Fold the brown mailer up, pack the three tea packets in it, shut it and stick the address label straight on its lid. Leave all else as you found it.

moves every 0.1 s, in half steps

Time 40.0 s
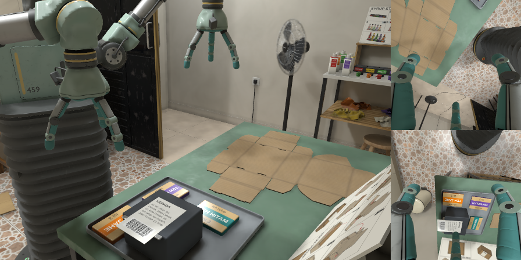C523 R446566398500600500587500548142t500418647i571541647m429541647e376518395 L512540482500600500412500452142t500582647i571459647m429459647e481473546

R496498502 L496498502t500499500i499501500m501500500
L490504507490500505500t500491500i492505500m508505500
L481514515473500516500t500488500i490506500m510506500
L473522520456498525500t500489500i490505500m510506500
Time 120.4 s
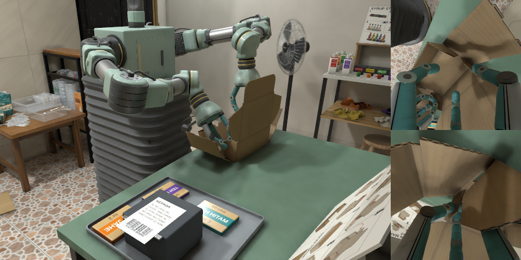C523 R525603469551574455566500575000t500492646i505505646m496504646e458552437 L549587509512599490590494543072t500544647i538478646m462478646e564522582

R498508500
hold
hold
hold
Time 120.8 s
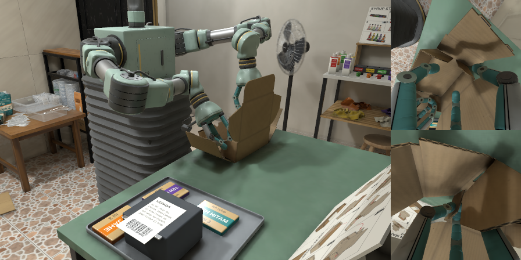C523 R525603469551574455566500575000t500492646i505505646m496504646e458552437 L551587511514598487591492541072t500544647i538478646m462478646e565523585

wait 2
L500500500
hold
L502500500
hold
L500498500
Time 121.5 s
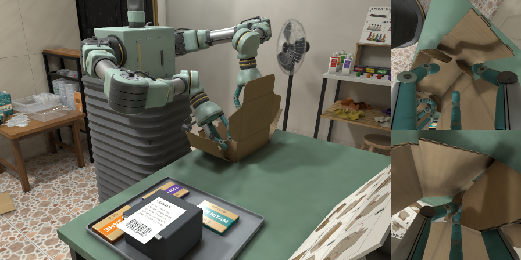C523 R525603469551574455566500575000t500492646i505505646m496504646e458552437 L551587511514598487591492541072t500544647i538478646m462478646e565523585

hold
hold
Lt500479500i517490500m513507501
Li516490500
Li521487497m513508500
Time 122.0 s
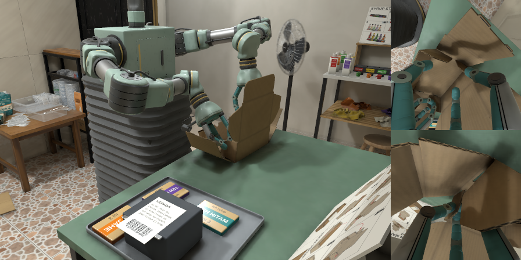C523 R525603469551574455566500575000t500492646i505505646m496504646e458552437 L551587511514598487591492541062t500526647i552470647m472484647e565523585

Li521488495m510506499
Li521488493
Li519489493
Li514492494
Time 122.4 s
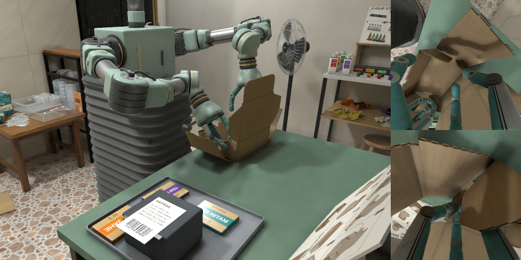C523 R525603469551574455566500575000t500492646i505505646m496504646e458552437 L551587511514598487591492541074t500523647i577456639m480489646e565523585

Li511494495
Li509495495
Li508495496
Li507496496
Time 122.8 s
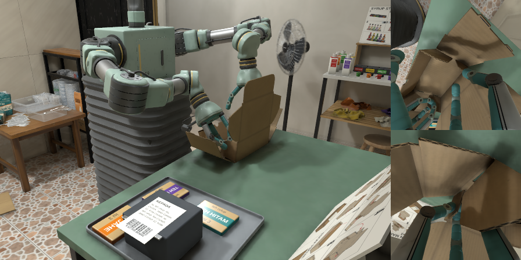C523 R525603469551574455566500575000t500492646i505505646m496504646e458552437 L551587511514598487591492541083t500523647i589449634m480489646e565523585

Li506496496
Li506496495
Li506497495
L498500500i505497496
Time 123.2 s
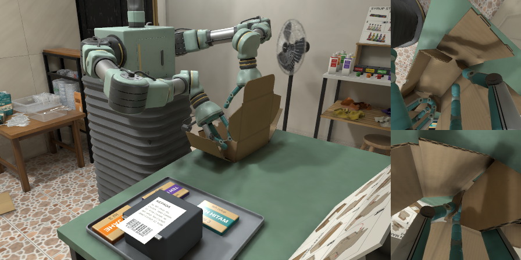C523 R525603469551574455566500575000t500492646i505505646m496504646e458552437 L551587511514598487591492541087t500523647i595445629m480489646e565523585

L498516502
L498534504
L498550504
L498556504
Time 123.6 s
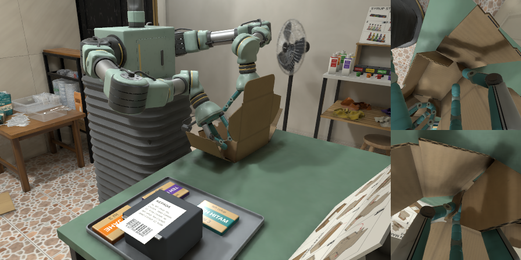C523 R525603469551574455566500575000t500492646i505505646m496504646e458552437 L551592511514598487591492541090t500523647i598443627m480489646e565526585

R498508500 L500558500
R498510500 L502556496
R498512500 L504554494
L506550492
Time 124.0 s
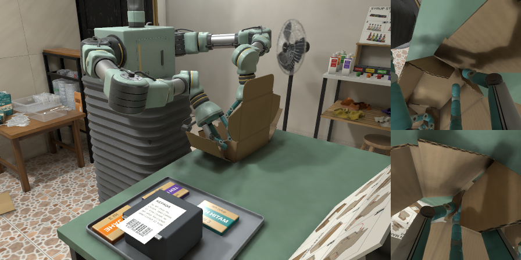C523 R525603469551574455566500575000t500492646i505505646m496504646e458552437 L552601511514598487591492541090t500523647i598443627m480489646e566532584

L508532493
L511514491500502500500
L511496491
L513490489i497502503
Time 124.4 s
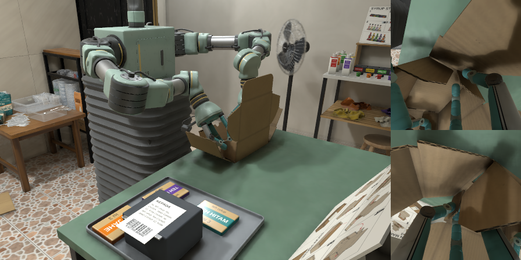C523 R525603469551574455566500575000t500492646i505505646m496504646e458552437 L553604510514598488591492540091t500523647i599443625m480489646e566535583

L513490489i496503504
R500510498 L513490489i496504504
L508492493i496503503
Li498501501
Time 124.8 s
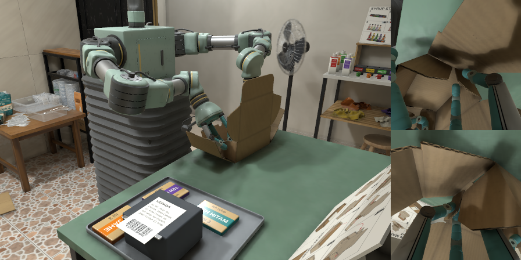C523 R525603469551574455566500575000t500492646i505505646m496504646e458552437 L555603508514598487591492540086t500523647i593447631m480489646e566535582

L500496498i503497497
Li505495495
Li505495495
Li503498497
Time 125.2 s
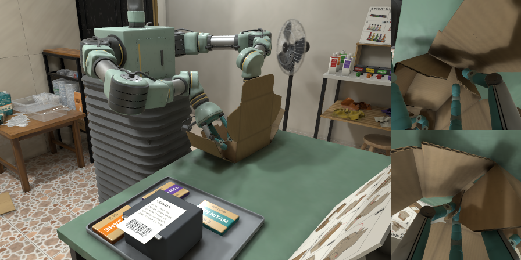C523 R525603469551574455566500575000t500492646i505505646m496504646e458552437 L555602508514598487591492540090t500523647i598442626m480489646e566535582

Li501500500
Lt500490500i499501501m509505500
Lt500481497m518510490
Lt500480495i499501501m519511489
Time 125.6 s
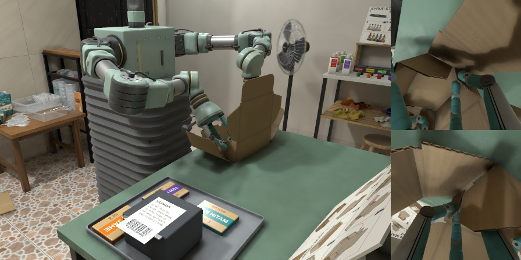C523 R525603469551574455566500575000t500492646i505505646m496504646e458552437 L555602508514598487591492540072t500510645i598443626m492495642e566535582

Lt500488496m518510487
Lt500488495m516511486
Lt500483492
Lt500479489i500501501
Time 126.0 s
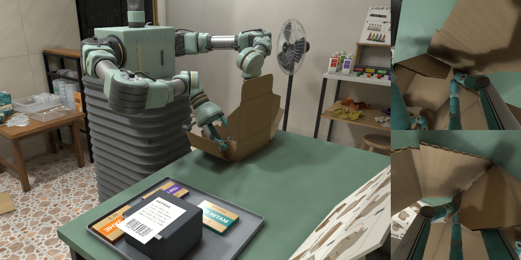C523 R525603469551574455566500575000t500492646i506505646m496504646e458552437 L555603508514598487591492540069t500505645i598443626m495493641e566535582

Lt500476486i500502501
Lt500475483i499503502
Lt500476480i497504503
hold
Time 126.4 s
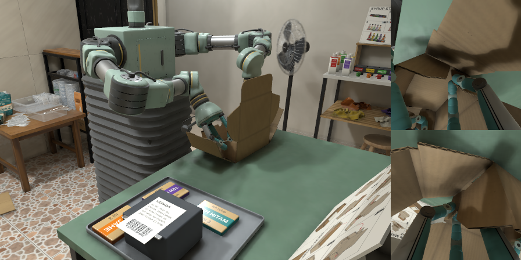C523 R525603469551574455566500575000t500492646i506505646m496504646e458553437 L555603508514598488591492540066t500500644i596446629m495488641e566535582

hold
hold
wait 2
L498496500
hold
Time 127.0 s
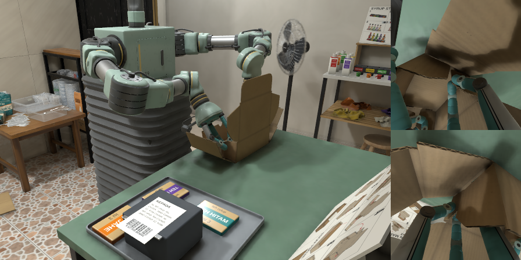C523 R525603469551574455566500575000t500492646i505505646m496504646e458553437 L555603508514598488591492540065t500499643i594447630m495488641e566535582

hold
Lt500503499i489505509
Lt500504499i487506511
Lt500503497
Lt500494494i494503505m514512487
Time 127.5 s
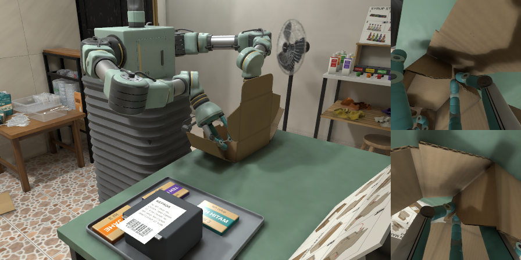C523 R525603469551574455566500575000t500492646i505505646m496504646e458553437 L555602508514598488591492540060t500508645i587451637m496495640e566535582

Lt500486490i499500501
Li501499499m513509489
Lm512510489
hold
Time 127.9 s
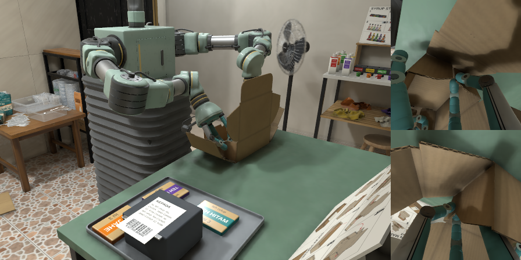C523 R525603469551574455566500575000t500492646i505505646m496504646e458553437 L555602508514598487591492540059t500508643i585451638m497494639e566535582

Li498501501
Li495502504
Li494502504
Li494503504
Li496502503
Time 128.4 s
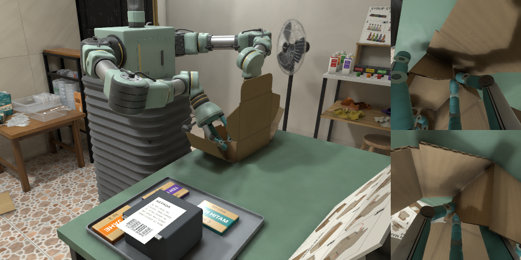C523 R525603469551574455566500575000t500492646i505505646m496504646e458553437 L555602508514598487591492540056t500508643i581452641m497494639e566535582

Li499501501
hold
hold
Lt500503499i506497496m495497503
Lt500515500i517490485m489494501
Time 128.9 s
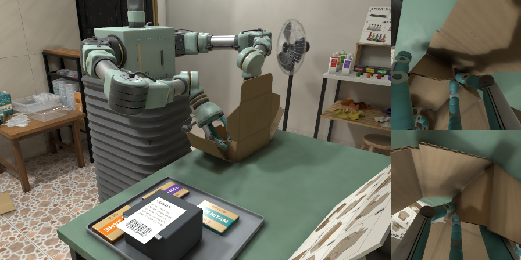C523 R525603469551574455566500575000t500492646i505505646m496504646e458553437 L555602508514598487591492540057t500508643i581453641m497494639e566535582

Lt500513498i518489483m491495499
Lt500512500m490494500
Lt500499501i503499497m490494503
Lt500495501i497502503m494496503
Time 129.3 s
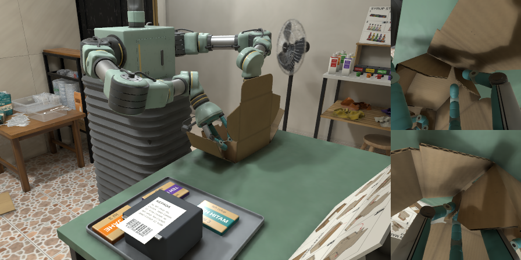C523 R525603469551574455566500575000t500492646i506505646m496504646e458553437 L555602508514598487591492540088t500523642i599442625m486488640e566535582

Lt500493501i496503505
Li495502504
Li494503505
Li494503505
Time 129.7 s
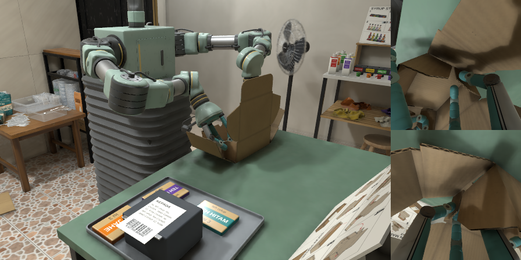C523 R525603469551574455566500575000t500492646i506505646m496504646e458553437 L555602508514598487591492540083t500516644i594445630m481485642e566535582

Li495503504
Li498501502
Li502499499
Li501500500
Li502499499
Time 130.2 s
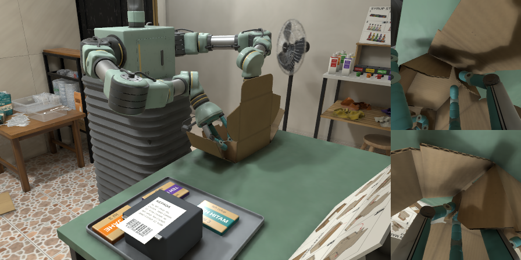C523 R525603469551574455566500575000t500492646i506505646m496504646e458553437 L555602508514598487591492540082t500515644i594445631m481485642e566535582

Li503499498
Li503499497
L500500500
Li501499498
Li503497496
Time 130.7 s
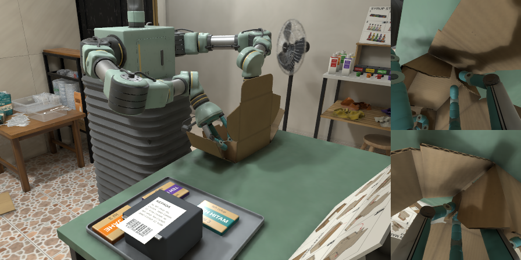C523 R525603469551574455566500575000t500492646i506505646m496504646e458553437 L555602508514598488591492540084t500515644i596444629m481485642e566534582

hold
Li502498497
hold
Li498501502
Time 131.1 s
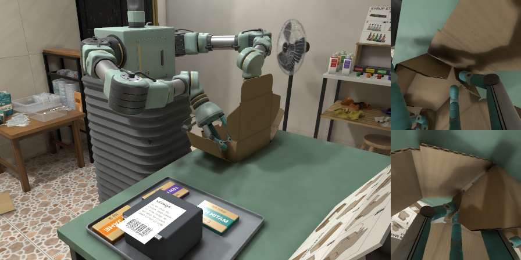C523 R525603469551574455566500575000t500492646i506505646m496504646e458553437 L555602508514598487591492540086t500515644i598442626m481485642e566535582

Li497502503
Li497502504
L500500498i496503504
L502502494i495505506
